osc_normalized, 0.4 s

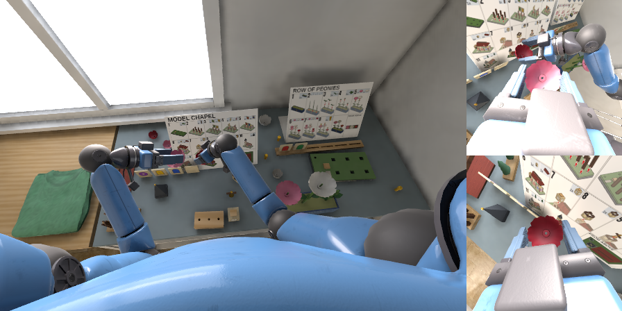R 533 87 183, 32 45 -83, 73 -68 -9, 70. L 446 170 348, 31 -73 -61, -61 -64 46, 70. Base. Camera 96 -6 946, 49 -4 -87, -9 -100 0

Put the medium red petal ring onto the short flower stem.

[0.150, -0.643, 0.243, 0.037, 0.037, -0.226, -0.29, -0.435, -0.494, 0.201, -0.187, 0.060, -0.117, -0.27, 0.000, 0.000, 0.000]
